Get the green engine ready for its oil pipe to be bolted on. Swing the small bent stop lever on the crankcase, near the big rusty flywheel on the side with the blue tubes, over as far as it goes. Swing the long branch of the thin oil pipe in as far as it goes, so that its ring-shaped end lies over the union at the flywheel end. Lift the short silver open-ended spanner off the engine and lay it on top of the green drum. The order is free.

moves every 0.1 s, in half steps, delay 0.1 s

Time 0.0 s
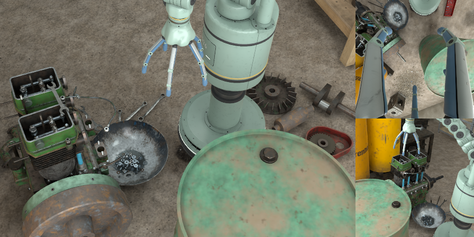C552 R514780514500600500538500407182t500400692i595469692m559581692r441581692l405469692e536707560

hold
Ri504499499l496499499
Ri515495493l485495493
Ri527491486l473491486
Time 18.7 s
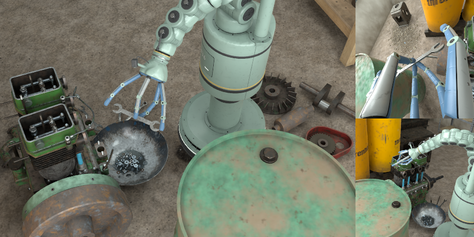C552 R485828504465564432524576560001t500495691i602467689m504506691r496506691l396466689e551744569

R585498438503484497500e528484487
R585498438505486497500
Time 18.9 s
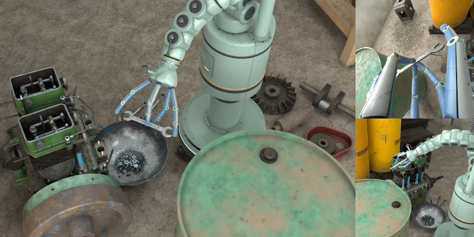C552 R494828497469566431522575562001t500495691i602467689m504506691r496506691l396466689e556743568

R587498438505486497500
R584496441503486497500
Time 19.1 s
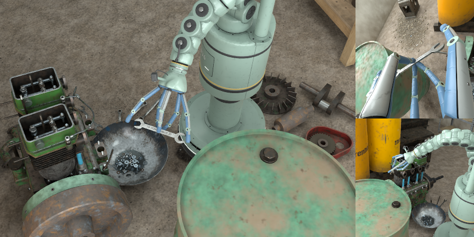C552 R504828490474568431519574565001t500495691i602467689m504506691r496506691l396466689e558741566

R586496440503486497500
R585496438503486497500
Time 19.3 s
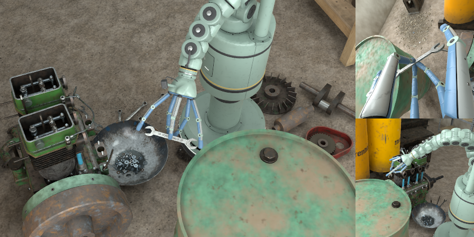C552 R514828484478569431516572567001t500495691i602467689m504506691r496506691l396466689e561739564

R587498438503486497500
R586496440502486499500
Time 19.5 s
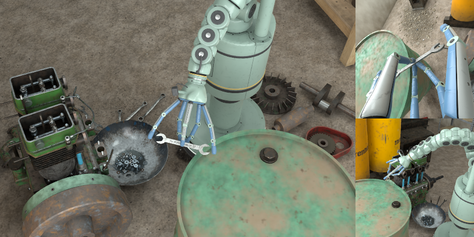C552 R523827477482570431514571569001t500495691i602467689m504506691r496506691l396466689e563738562

R589494439502484499500
R589496439503484497500
